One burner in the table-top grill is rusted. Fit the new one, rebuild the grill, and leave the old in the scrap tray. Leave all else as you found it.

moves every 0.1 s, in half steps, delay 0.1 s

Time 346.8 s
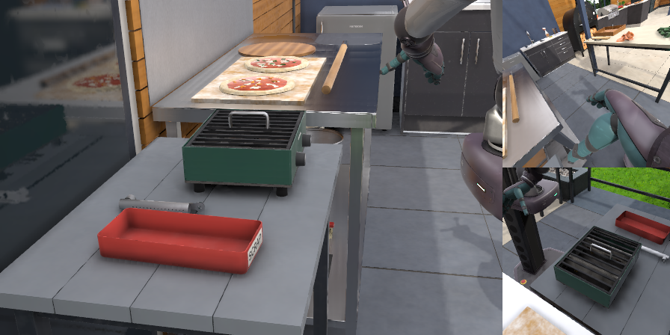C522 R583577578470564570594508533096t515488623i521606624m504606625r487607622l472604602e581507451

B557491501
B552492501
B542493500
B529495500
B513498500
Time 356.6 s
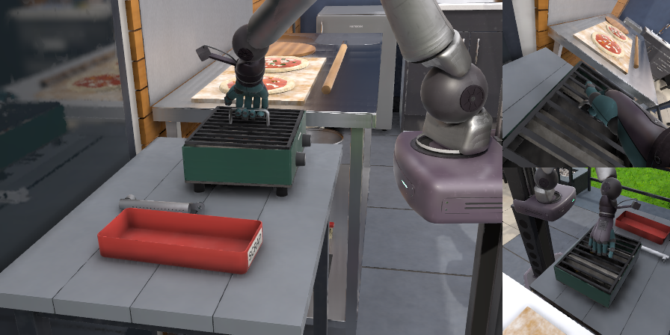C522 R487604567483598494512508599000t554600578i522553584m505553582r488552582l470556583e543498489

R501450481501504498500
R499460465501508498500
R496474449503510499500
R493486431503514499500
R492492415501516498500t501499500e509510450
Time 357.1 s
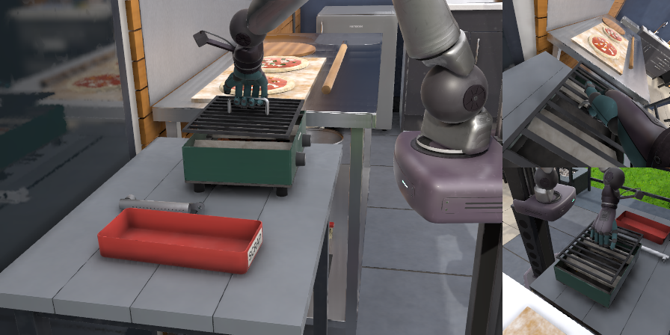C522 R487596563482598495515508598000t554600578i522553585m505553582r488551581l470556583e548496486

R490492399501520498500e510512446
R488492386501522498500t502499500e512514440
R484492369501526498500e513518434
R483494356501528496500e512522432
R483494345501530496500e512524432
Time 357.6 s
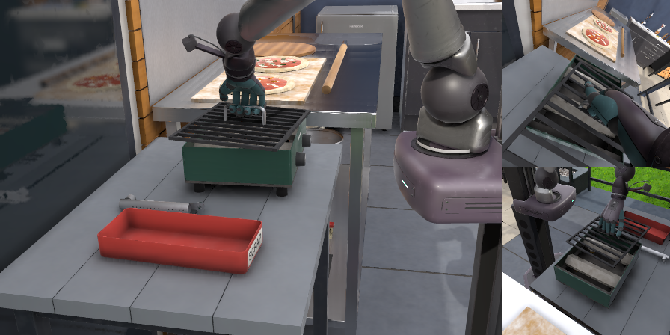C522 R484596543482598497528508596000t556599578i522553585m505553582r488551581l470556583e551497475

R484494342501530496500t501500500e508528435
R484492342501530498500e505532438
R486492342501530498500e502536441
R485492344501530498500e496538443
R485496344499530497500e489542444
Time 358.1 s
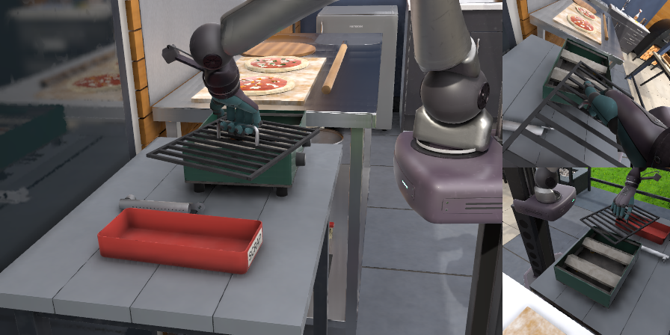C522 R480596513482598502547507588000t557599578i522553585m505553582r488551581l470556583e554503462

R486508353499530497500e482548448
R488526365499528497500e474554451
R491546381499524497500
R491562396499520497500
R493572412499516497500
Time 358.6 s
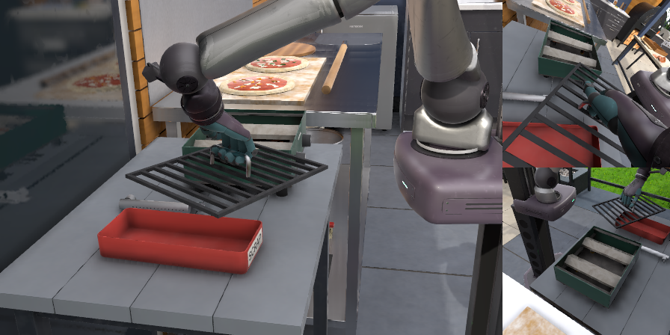C522 R477600484482598506564507577000t557599578i522553585m505553582r488551581l470556583e551512451

R494574427499514497500
R498568444499512497500
R499556459
R500540477498506499500
R502528490
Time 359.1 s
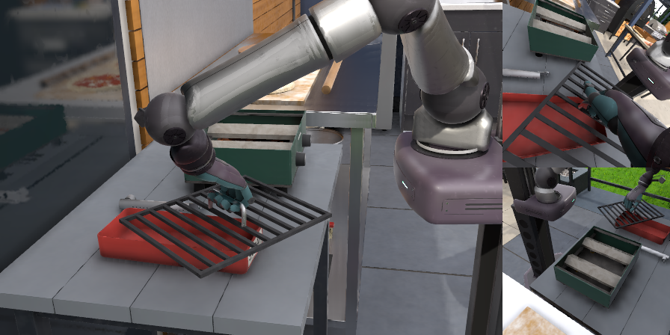C522 R476615470483598508571507570000t557599578i522553585m505553582r488551581l470556583e546523444

R503518497
R502512501499500497500
R504508501
R502504501
R504502501
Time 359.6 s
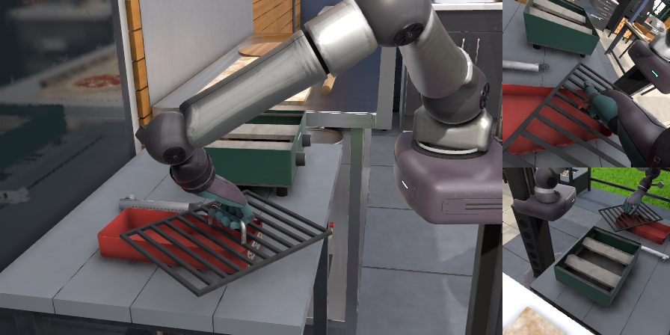C522 R476621468483598507572507569000t557599578i522553585m505553582r488551581l470556583e544526443

R504500501499500497500
hold
hold
Rt501500500
hold
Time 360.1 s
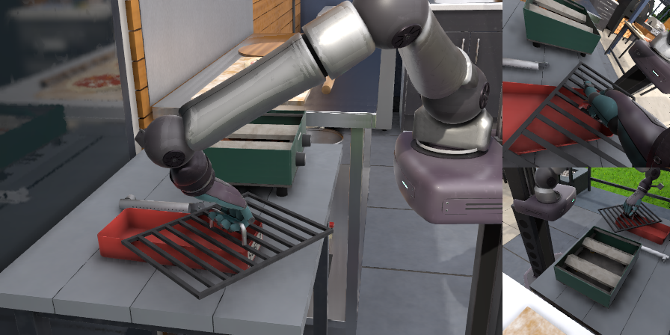C522 R476622468484598507572507569000t558599578i522553585m505553582r488551581l470556582e544527443

hold
R502502501t501499500i500501501m500501503r500501502l500501501
R503502499500498500500t503498501i500508510m500508515r500508512l500504504
R503502499500496500500t506497501i501519517m500521525r499520522l499507505
R505502498t506497501i501524517m500524523r499519518l499510507
R504498500m500522513r499518511l499509505
R504494500i500511504m500510504r499511504
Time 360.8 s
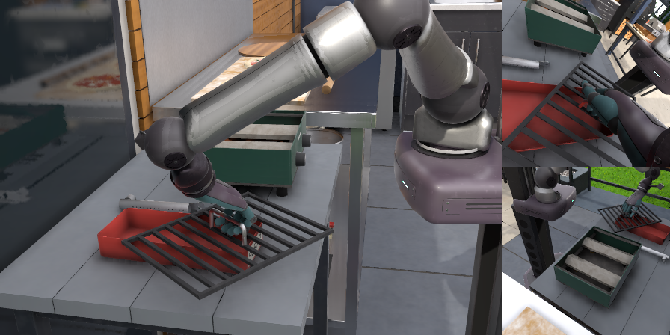C522 R476622468484598506571507570000t563596579i523574603m505572607r487570602l469564589e544527443

R510492506m500511504
R515484512m500508503r500503501
R515462512m500505502
R513442511
R508432507m500499499
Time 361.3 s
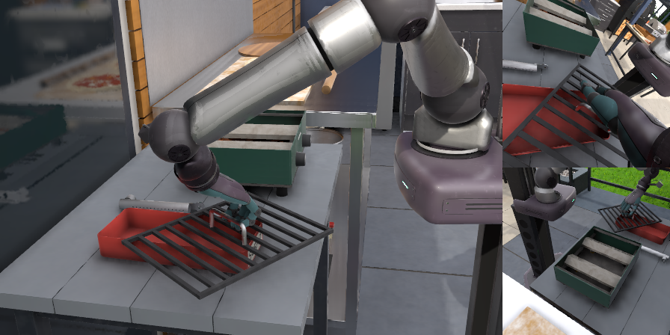C522 R478619469484598506571507570000t564595579i523581605m505586612r487578606l469568591e545525443

R505434504m500498499
R503452503
hold
R501488503
hold
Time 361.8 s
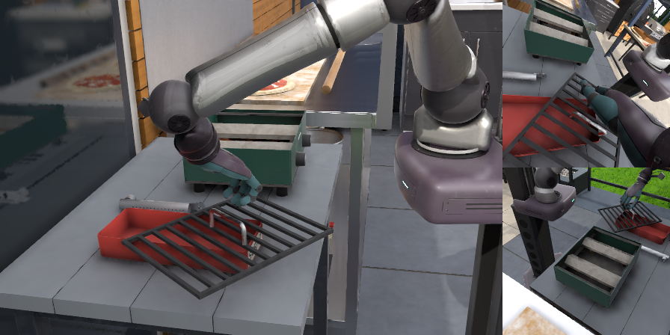C522 R478609469484598506571507571000t564595579i523581605m505584611r487578606l469568591e549519445

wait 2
Rt502498502i500501502
Rt511480513i500506511m500503503r500495499l500499500
Rt507449532i500515518m500509509r501480491l501493497
Rt480421542i501522515m501517513r502467476l505479487
Rt443415531i501514508m501517510r503469466l509474476
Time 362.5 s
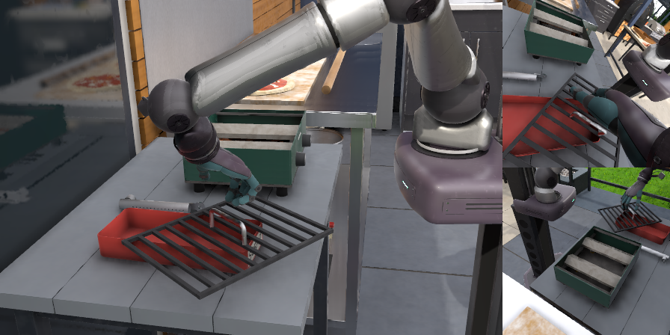C522 R478609469484598506571507571013t575564601i523593621m505591618r487565600l469564589e549519446

Rt448443514m501509504r502482472l512480476
Rt469467499i500502500m501505501l507492483
Rt488486497r500499494l502498493
Rt493493498r500500497l501500496
hold
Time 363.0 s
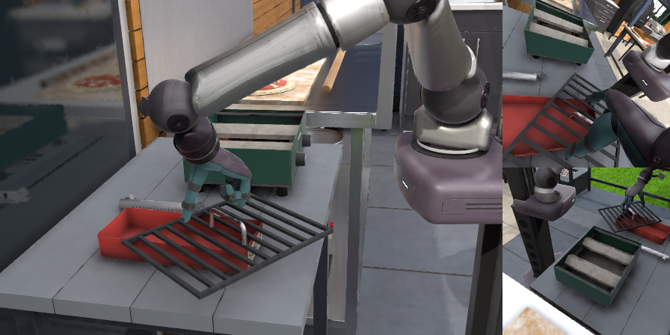C522 R478609469484598506571507571096t519489623i524605624m507606625r490540567l478539562e549519446

hold
hold
R487488523501490503500t500512501i500485501m500487500
R472480545503482508500
R455470571506470511500t500513501m500488500
R444466588508464512500t500512501i500497500r500500499l500500499
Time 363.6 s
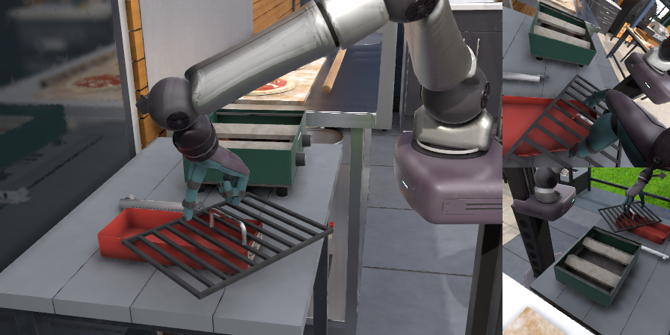C522 R476608472482598506568507573083t515497624i523593626m507596625r490540566l479539560e549519446

R436462604512454513500t500504500r501500500
R431460617515448512500t500513500i500494500m500494500r500500499l500500499
R429456629520440510500t500498500i500501500m500499500r500500501l501500500
R429452638523434507500i500502500
R431450645529426503500
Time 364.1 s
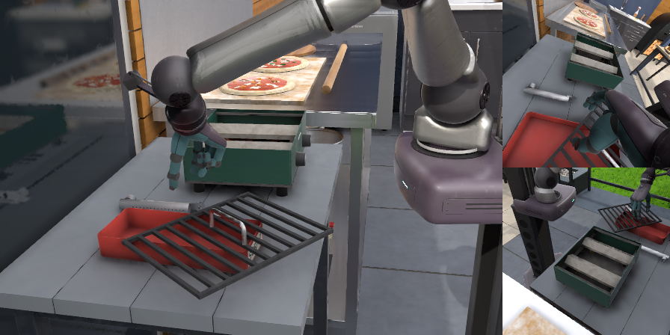C522 R463601491473596507542506590063t515510625i523587626m507588625r490540565l479539559e548514451

R433448650535422499500
R438450654539416494500
R444452654543412489500
R455456654548408482500
R465462652552406477500
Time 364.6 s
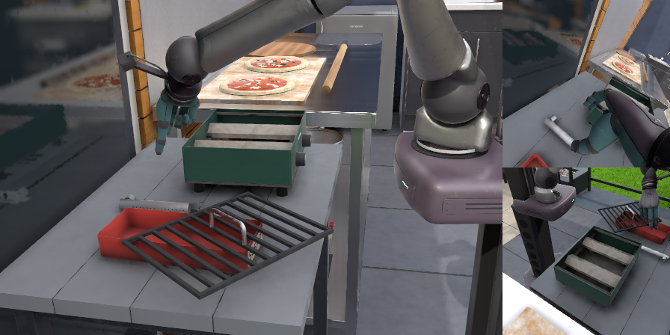C522 R449592520470594512491484598072t515504625i523591626m507590625r490540566l479539559e545510459

R476470645556402472500
R486478641557400469500
R502488634556400466500
R515498626557400464500e465490585
R530510617556398462500e459500583
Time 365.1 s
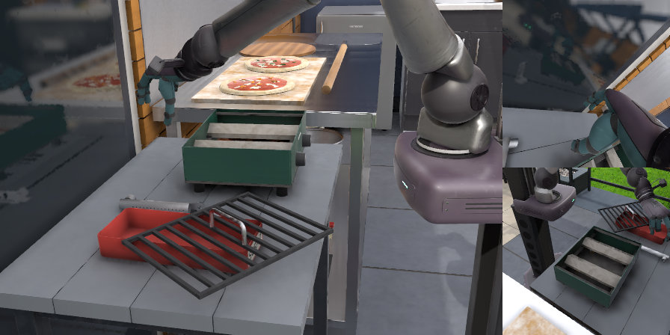C522 R444586548474592528431462561072t515504625i523591626m507590625r490540566l479539559e540506473

R542518607554398461500e456510580
R558528600549400461500e453516583
R570532591544400463500e455520590
R582536581539402466500
R592538572532404467500
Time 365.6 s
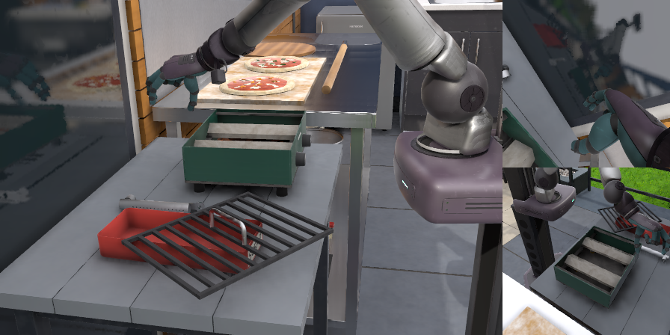C522 R451589570473586543404475490072t515504625i523591626m507590625r490540566l479539559e532507489

R600538562526408471500
R606538554520410476500
R609536546514414480500
R610530538509420482500
R610526532503426486500
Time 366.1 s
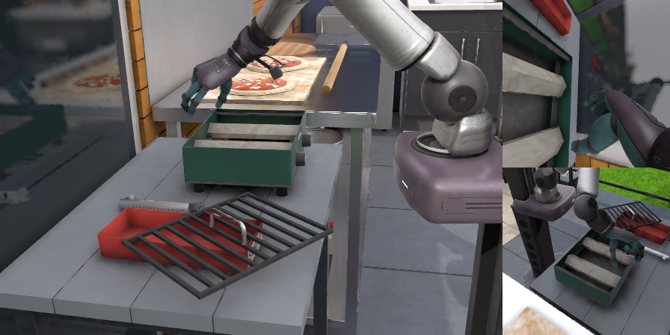C522 R469596582462584540427499432072t515504625i523591626m507590625r490540566l479539559e526511508

R606520526498432489500
R597516520495440492500
R590512518491446495500
R579508511491454496500
R567504509492464499500
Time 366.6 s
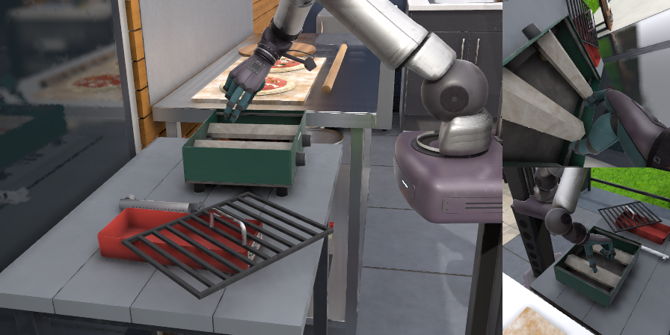C522 R488601587454587521464504407072t515504625i523591626m507590625r490540566l479539559e525515525

R545502505494476500500
R527500502
hold
hold
hold
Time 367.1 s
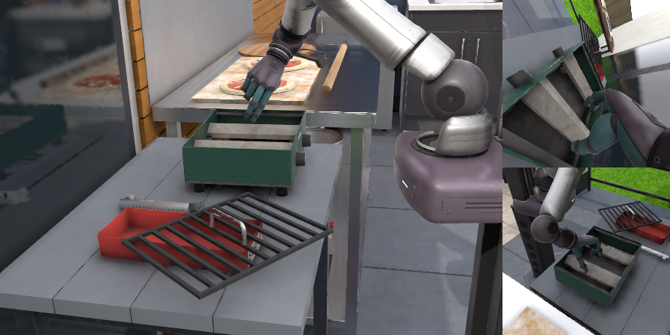C522 R497602588452587509480500402072t515504625i523591626m507590625r490540566l479539559e526517532

hold
hold
hold
R499498497
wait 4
R503516497t500502500i500499500m500498500
R503532497t500514500i500493500m499492500r500500498l500500498
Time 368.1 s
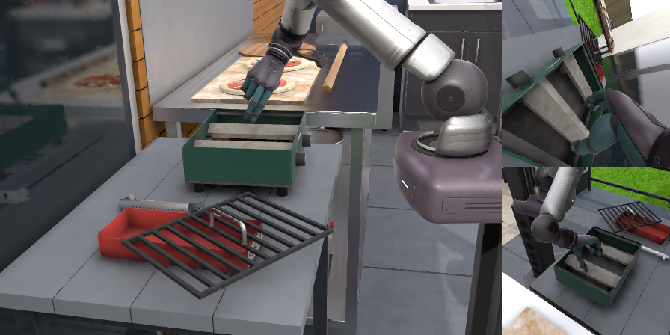C522 R497602588453588509480500402072t515504625i523591626m507590625r490540566l479539559e526517532

R503550497t500505500i500498500m500497500r500500499l499500500e481530510
R503556499t501517499i500491500m500491499r500500498l500500498
R503556499500498500500t500493499i500502499m500504500r500500501l500500501
R503548499
R503534499i500505500
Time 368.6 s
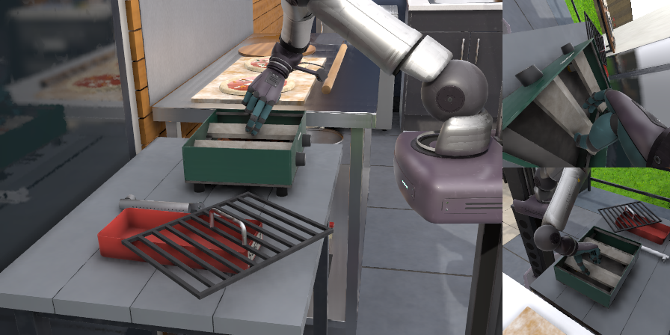C522 R497611588453588509481500402057t515513625i523585625m506585625r490540565l479539559e523522534

R503518499m500502500
hold
hold
hold
Rt500508500i500495500m500494500
Rt500512500i500489500m500488500
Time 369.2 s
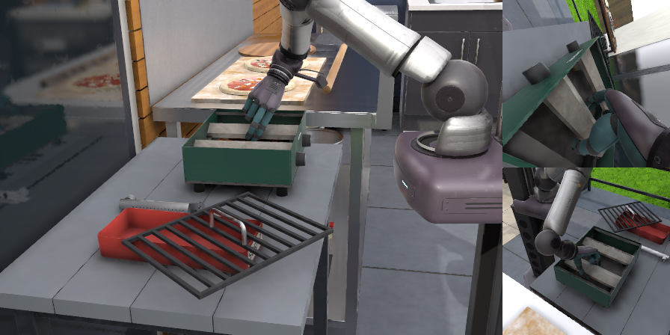C522 R497614588453588509481500402068t515505624i523588626m506589625r490540566l478539559e522524535

Rt500506500i500489500
Rt500504500i500495500m500495500
Rt500504500i500499500m500499500
Rt501513499i500497499m500497499r500500498l500500498
Rt501521497i499493499m500493498r500500497l501500497
Rt501521497i499491499m500491498
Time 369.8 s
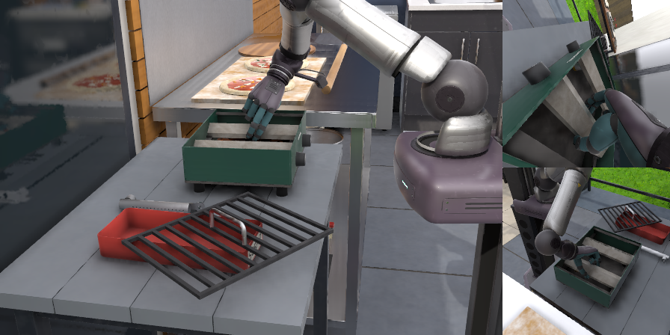C522 R497614588453588509481500402053t515513624i524580626m506580625r490540566l478539559e522524535

Rt501521497i499489499m500489498r500500497l501501497
Rr500500497
Rl500500498
Rr500500497l500500498
hold
Rr500501497l500501498
hold
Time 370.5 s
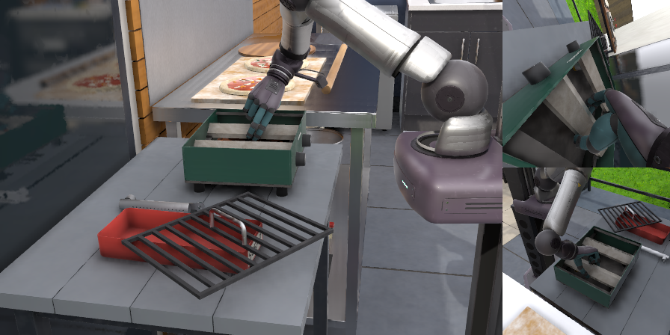C522 R497614588453588509481500402051t515514624i524580625m507580625r490540559l479540553e522524535

hold
R503492499r500501499l500501499
R503484499
R503472499
R503460499r499501499
R501450498
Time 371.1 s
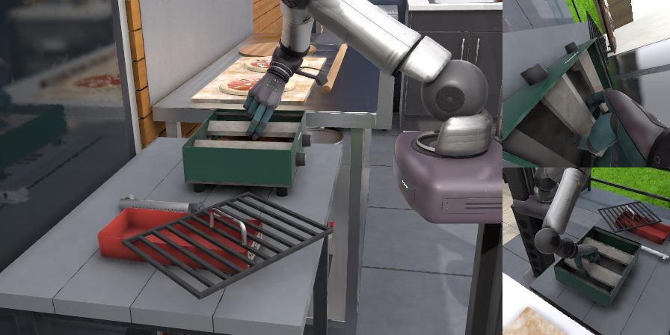C522 R497612588453588509481500402051t515514624i524580625m507580625r490542557l478542552e523523535

R501442498
R501440498
R503446497
R503462499
hold
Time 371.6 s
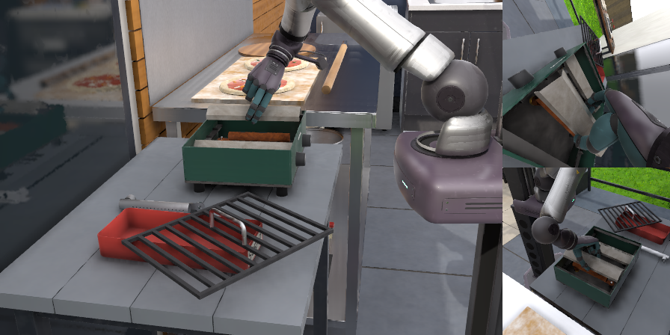C522 R497602587452588509481500402051t515514624i524580625m507580625r490542556l478542551e525518532

hold
hold
hold
R495496481501500503500
R485498460502500505500
R472498433503500510500
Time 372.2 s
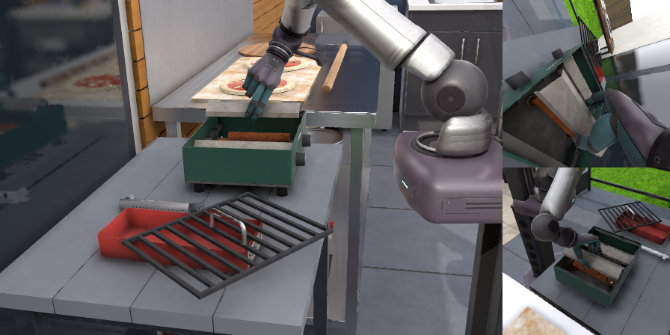C522 R497600587452587509481500402051t515514624i524580625m507580625r490542556l478542551e526517531

R462498415504500512500
R455498401503500514500
R451498393503500514500
R451500393503500514500
R455504399503500514500e513472428
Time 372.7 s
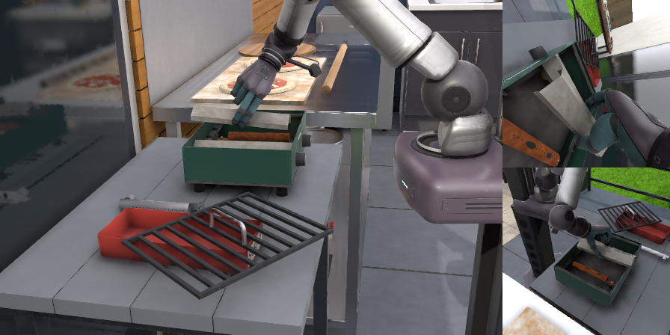C522 R488600570445583511481501402051t515514624i524580625m507580625r490542556l478542551e528511519

R468518423502500511500e501490449
R481532450502500507500e489506474
R492538476
R497534490
R501522498
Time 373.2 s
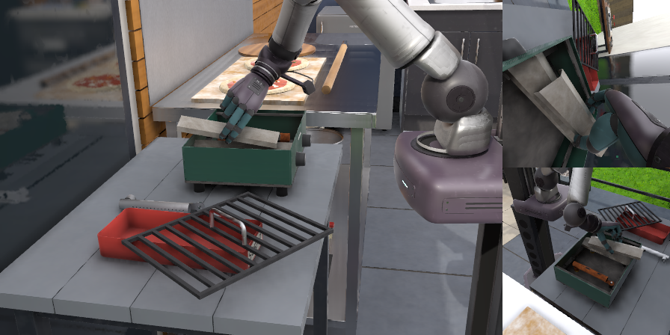C522 R483605557441579512481501402051t515514624i524580625m507580625r490542556l478542551e528509510

hold
hold
R503500499
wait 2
Rt501511499i500495500m500494499
R500494500t500501500i500501500m500500501
R500478500t500498500i500502500m500502500
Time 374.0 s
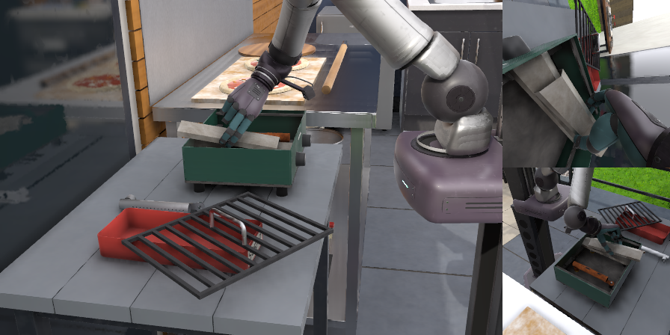C522 R482607557440579512481501402051t515514624i524580626m507580625r490542556l478542551e527510511

R502458501t500496500i500504500m500504500
R509436510t500492500i500508500m500508499r500499502l500500502
R517428524i500506500m500506500r500499504l500498504
R533442553t500496500i500503500l500499504
R548466581499500502500r500499506l501498505
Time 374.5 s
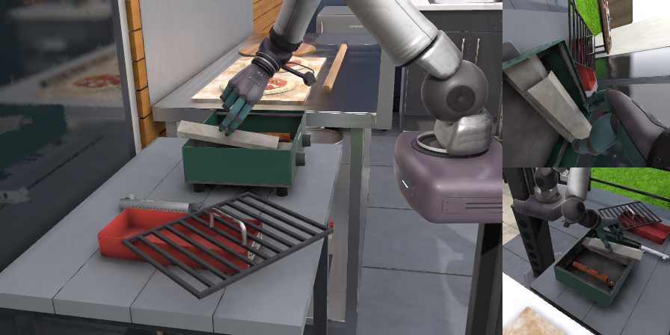C522 R483598559440579512481501402067t515506625i524588626m507588625r490541559l478540554e530506509

R560490600t500501500
R563506608r500499505l501499503
R561518603499500502500r500500502
R554526592r500500502l500500501
R545530573
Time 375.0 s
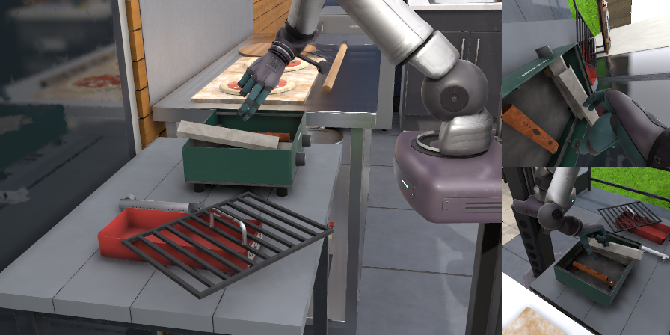C522 R494597578440579512481500402067t515506625i524588626m507588626r490540565l479539559e530509523

R535528554
R521520534
hold
hold
hold
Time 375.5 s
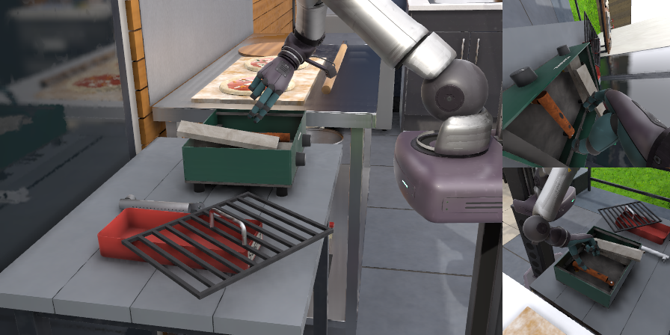C522 R499601587439579512481500402067t515506625i524588626m507588626r490540566l478539559e529515533

hold
R503518499t500505500i500495500m500494500
R503538499500502500500t500511500i500489500m500488500
R503560499t500511500i500489500m500488500e479534515
R501570498t500511500i500489500m500489500e476542518
R503568499t500503500i500494500m500494500
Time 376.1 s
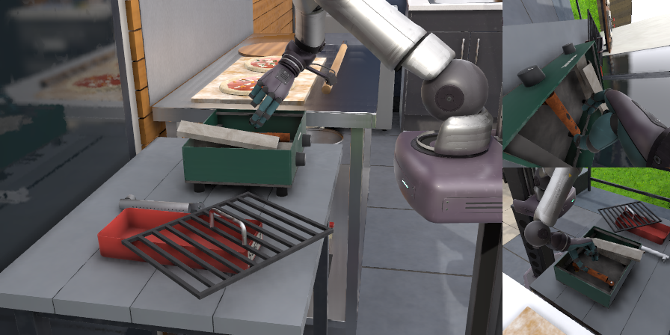C522 R499607587439579512480500402046t515516625i524577626m507577626r490540566l478539559e527518535

R503558499t500502500i500496500
R503538499t500503500
R503520499t500505499i500497499m500497499r500500499
Rt500503500i500499500m500499500r501500500
Rr501500500
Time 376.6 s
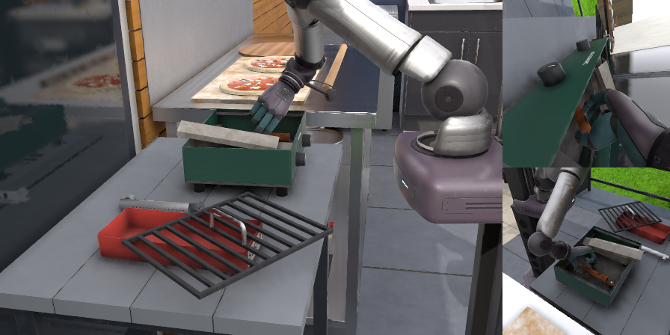C522 R499617587439579512480500402033t515522624i524571625m507571625r490540566l478539559e524524538

Rr500500501
Rr499500500
Rt500506500i500493500m500493500
Rt500503500i500497500m500498500
Rt500510498i499495499m499495498r500500498l501500499
Rt499505500i500494500m500494500r501500500l501500500
Ri500495500m500495500
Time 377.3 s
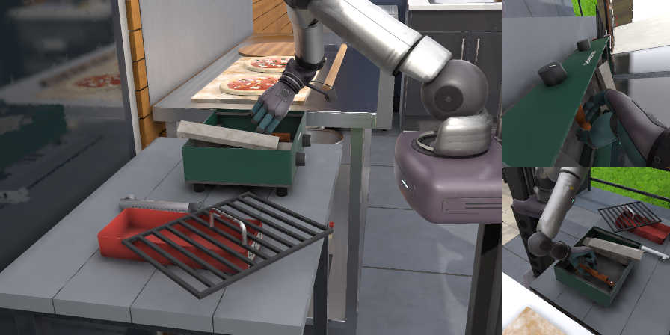C522 R499617587440579512480500402025t516527624i524567625m506567625r490540566l478539559e524524538

Rt500496500i500496500m500496500r500500501l500500501
Rt501507498i499498499m500499499r499500499
Rt502516495i499495498m499496497r500500497l500500498
Rt502522493i499491497m499492496r500500497
Ri499489496m499491496r500500497l501500497
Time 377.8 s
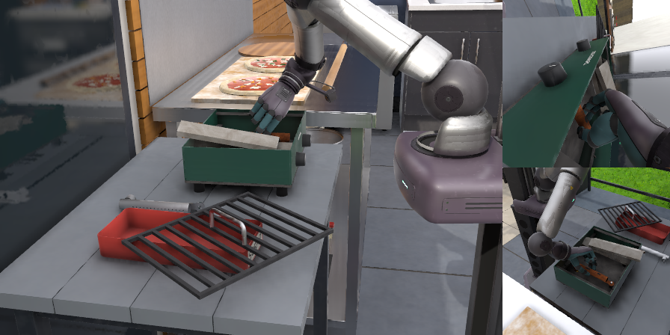C522 R499617587440579512480500402017t515531624i523563625m506563625r490540565l479539559e524524538

Ri498487496m500490496r500500497l501501497
Rr500500497
Ri498488496r500500497l500500498
Rt502520493r500500497l500500498
hold
